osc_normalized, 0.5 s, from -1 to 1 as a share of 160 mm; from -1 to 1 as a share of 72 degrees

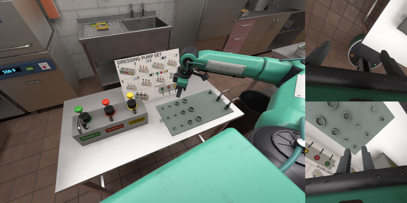R 477 -377 187, 2 3 -100, -73 68 1, 23. L 449 391 276, 0 0 -100, 26 -97 0, 110. Base. Head -27 48. Camera 124 -36 649, 59 -30 -75, -46 -89 0

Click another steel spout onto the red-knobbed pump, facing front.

[-0.096, -0.759, -0.087, 0.001, -0.006, 0.175, 0.52, 0.000, 0.000, 0.000, 0.000, 0.000, 0.000, -1.00, 0.000, 0.000, 0.000, 0.000, 0.000]
